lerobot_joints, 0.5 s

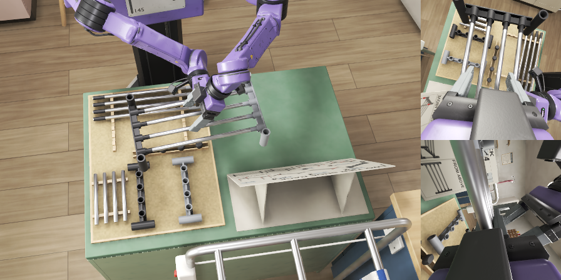R joints 121 -7 51 96 -121 -98 70, 606 71 220, 100 -1 0, 0 0 100, 16. L joints 103 22 91 62 -28 -95 -21, 607 21 250, -1 -55 -84, -100 1 0, 74. Torso joints 675. Base. Camera 1274 -91 1357, -46 12 -88, 23 97 1
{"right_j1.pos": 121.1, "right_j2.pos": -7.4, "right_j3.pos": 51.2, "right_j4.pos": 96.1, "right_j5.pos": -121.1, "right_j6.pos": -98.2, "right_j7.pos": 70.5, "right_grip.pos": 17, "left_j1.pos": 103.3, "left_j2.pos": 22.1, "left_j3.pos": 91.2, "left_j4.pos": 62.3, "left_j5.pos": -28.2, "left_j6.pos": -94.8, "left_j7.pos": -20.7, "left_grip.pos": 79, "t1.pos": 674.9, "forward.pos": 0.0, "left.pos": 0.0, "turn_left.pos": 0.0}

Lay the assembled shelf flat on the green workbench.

{"right_j1.pos": 121.3, "right_j2.pos": -7.4, "right_j3.pos": 51.1, "right_j4.pos": 96.2, "right_j5.pos": -121.0, "right_j6.pos": -98.4, "right_j7.pos": 70.2, "right_grip.pos": 0, "left_j1.pos": 101.0, "left_j2.pos": 22.6, "left_j3.pos": 89.5, "left_j4.pos": 64.7, "left_j5.pos": -31.0, "left_j6.pos": -89.9, "left_j7.pos": -22.5, "left_grip.pos": 36, "t1.pos": 675.1, "forward.pos": 0.3, "left.pos": 0.0, "turn_left.pos": 0.0}
